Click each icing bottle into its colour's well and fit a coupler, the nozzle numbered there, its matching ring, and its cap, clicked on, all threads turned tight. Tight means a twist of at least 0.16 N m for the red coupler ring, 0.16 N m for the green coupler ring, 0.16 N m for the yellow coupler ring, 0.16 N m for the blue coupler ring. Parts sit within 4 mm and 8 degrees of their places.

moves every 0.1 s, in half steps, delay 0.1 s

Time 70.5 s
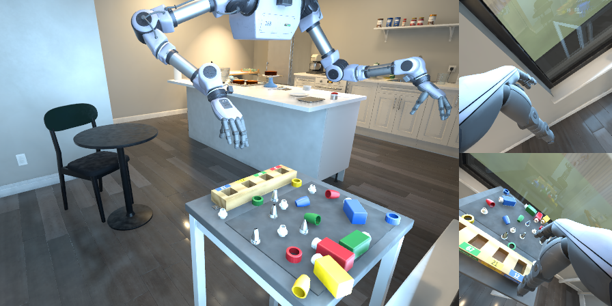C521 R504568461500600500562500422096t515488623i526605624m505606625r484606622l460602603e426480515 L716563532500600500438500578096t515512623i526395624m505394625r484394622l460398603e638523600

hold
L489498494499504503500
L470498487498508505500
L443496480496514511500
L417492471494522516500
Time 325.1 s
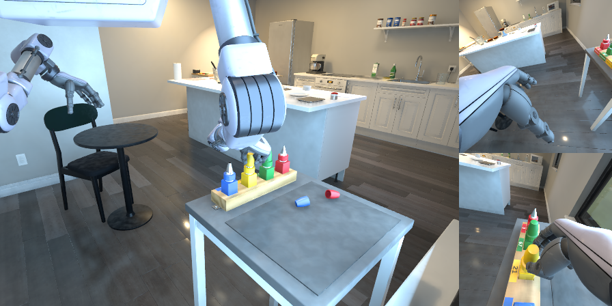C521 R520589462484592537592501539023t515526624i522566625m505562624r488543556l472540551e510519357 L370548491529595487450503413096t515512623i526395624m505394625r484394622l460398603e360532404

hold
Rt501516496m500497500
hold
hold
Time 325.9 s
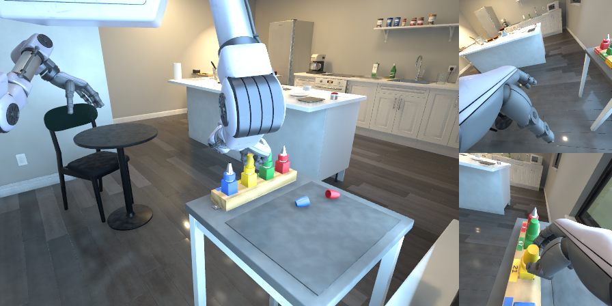C521 R520589462484592537592501539024t515525624i522566625m505562625r488543556l472540551e510519357 L370548491529595487450503413096t515512623i526395624m505394625r484394622l460398603e360532404

Rt500499500i500501500m500502500
Ri500501500
Rt500497500i500503500m500503500
Rt500493500i501507500m500509500r500499503l500499502
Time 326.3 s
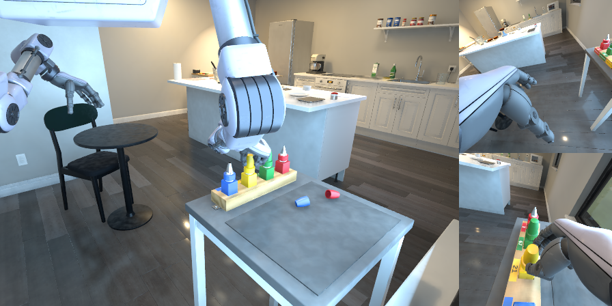C521 R520589462484592537592501539027t515524624i522568625m505564624r488543556l472540551e510519357 L370548491529595487450503413096t515512623i526395624m505394625r484394622l460398603e360532404

Rm500510501r500499505l500499504
Rt500496500r500499506l500499504
Rt500500501r500499506l500499505
Rt500501500m500502500r500499505l500499504
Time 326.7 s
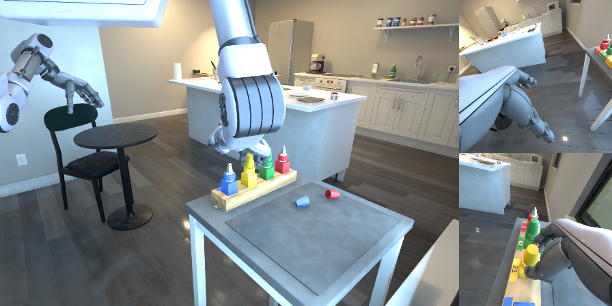C521 R520589462484592537592501539042t515518624i523574625m505574625r488542561l473539555e510519357 L370548491529595487450503413096t515512623i526395624m505394625r484394622l460398603e360532404

Rt500501500r500499504l500499503
Rl500499502
R500496500
R501480497
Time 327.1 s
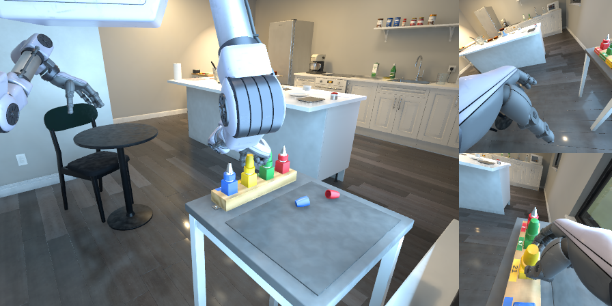C521 R520589462484592537592501539041t515519624i523575625m505575625r489540566l473537559e510519357 L370548491529595487450503413096t515512623i526395624m505394625r484394622l460398603e360532404

R506464493498500501500
R515462489493494499500
R527474486486484493500
R542490481476468485500
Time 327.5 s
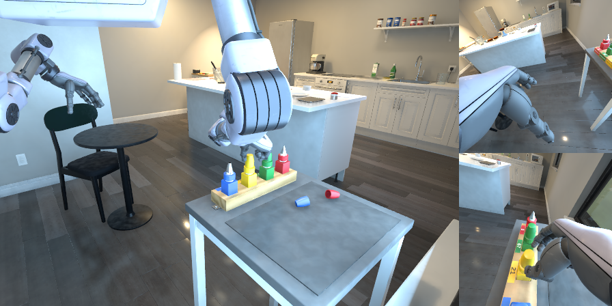C521 R522583460483593533591501542041t515519624i523575625m505575625r489540566l473537559e516516355 L370548491529595487450503413096t515512623i526395624m505394625r484394622l460398603e360532404

R556508477463456477500
R560520477457448467500
R558528478455440459500
R554530478459438453500
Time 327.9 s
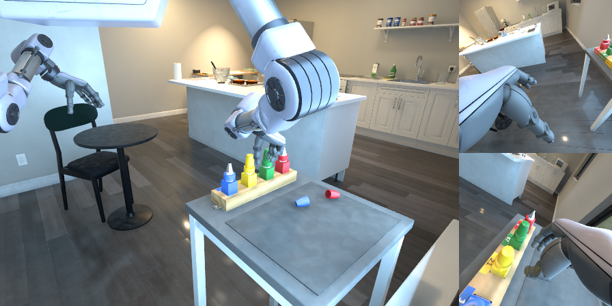C521 R534585454496600504572500569041t515519624i523575625m505575625r489540566l473537559e533510359 L370548491529595487450504413096t515512623i526395624m505394625r484394622l460398603e360532404

R554532478463436447500
R550534475470436443500
R549536472477436440500
R553538467485436437500
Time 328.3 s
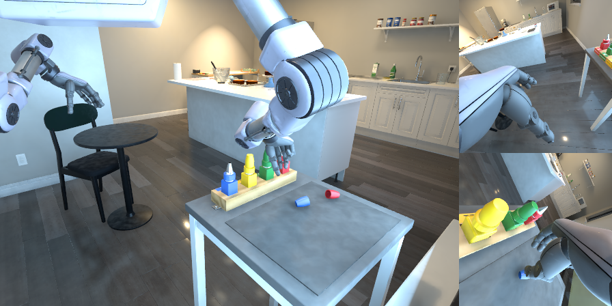C521 R547592449537592487534500594042t515519624i523575625m505575625r489540566l473537559e532511360 L370548491529595487450503413096t515512623i526395624m505394625r484394622l460398603e360532404

R555540467492440438500
R553542467496446447500
R546544471501456458500
R531540482503470472500
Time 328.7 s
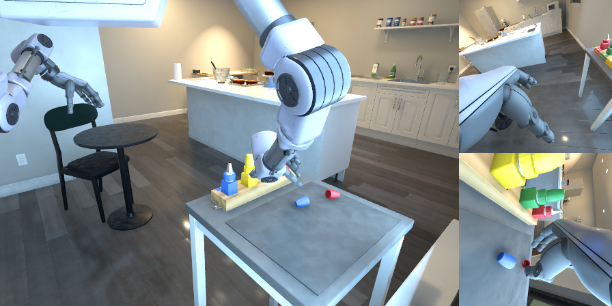C521 R559599443574567505492501600042t515519624i523575625m505575625r489540566l473537559e535509360 L370548491529595487450503413096t515512623i526395624m505394625r484394622l460398603e360532404

R514534492503484488500
R504520498500492496500
hold
hold
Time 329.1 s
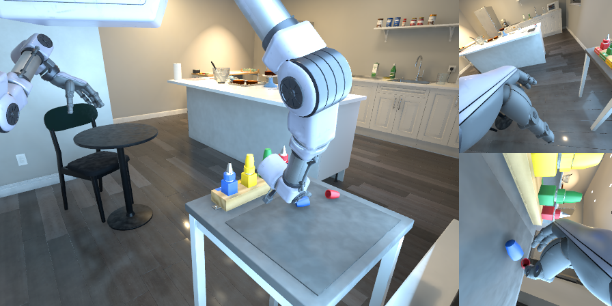C521 R562605441579559515481501598042t515519624i523575625m505575625r489540566l473537559e535510362 L370548491529595487450503413096t515512623i526395624m505394625r484394622l460398603e360532404

hold
hold
R500512500502500499500
R501528502
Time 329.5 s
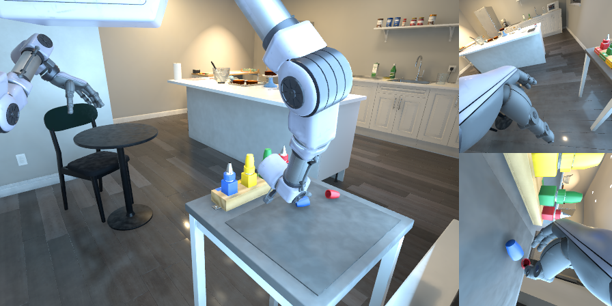C521 R563605441579559515481500598042t515519624i523575625m505575625r489540566l473537559e535511363 L370548491529595487450503413096t515512623i526395624m505394625r484394622l460398603e360532404

R499540503500502500500
R498544501499502498500
R497542499
R497530499
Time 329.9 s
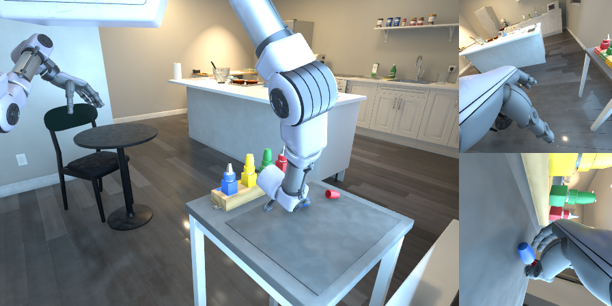C521 R562614441580558514482500598042t515519624i523575625m505575625r489540566l473537559e531517368 L370548491529595487450503413096t515512623i526395624m505394625r484394622l460398603e360532404

R502516499
hold
hold
hold
Rt500503500i500498500m500497500
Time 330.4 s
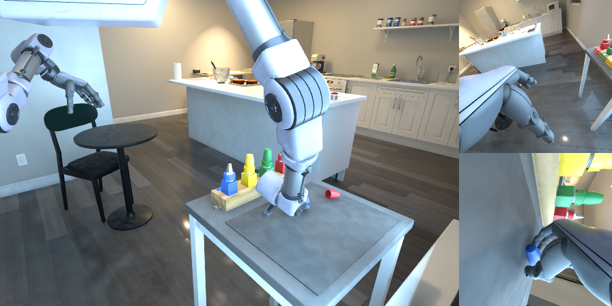C521 R562616441580558514482500598041t515519624i523575625m505575625r489540566l473537559e530518369 L370548491529595487450503413096t515512623i526395624m505394625r484394622l460398603e360532404

Rt500505500i500496500m500495500
hold
Rt500504500i500497500m500495500
Rt500504500i500497500m500495500
Rt500504500i500497500m500495500
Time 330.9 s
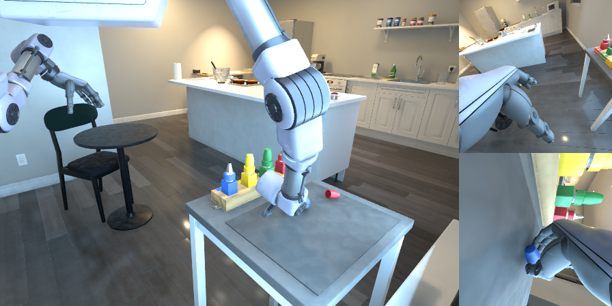C521 R562616441580558514482500598031t515524624i523570625m505569625r489540566l473537559e530518369 L370548491529595487450503413096t515512623i526395624m505394625r484394622l460398603e360532404

Rt500504500i500497500m500495500
Rt500499500i500497501m500500499
Ri500497501m500501500
Rt500502499i500501500m500498499
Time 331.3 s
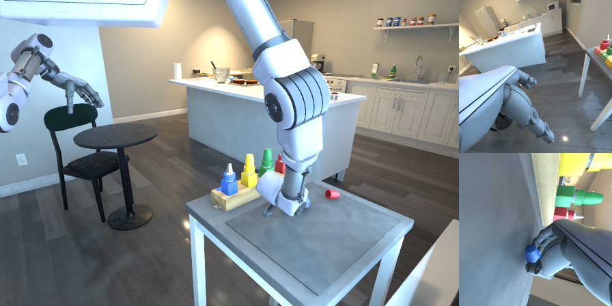C521 R562616441580558514482500598028t515524625i522567626m505567625r489540566l473537559e530518369 L370548491529595487450503413096t515512623i526395624m505394625r484394622l460398603e360532404

Rt501510498i500499499m500495499r500500499l500500499
Rt501515497i500496498m500493498r500500497l500500497
R498488501t501511498i500496499m500495499
R498468501500502500500t500510498i500495499m500493498r500500497
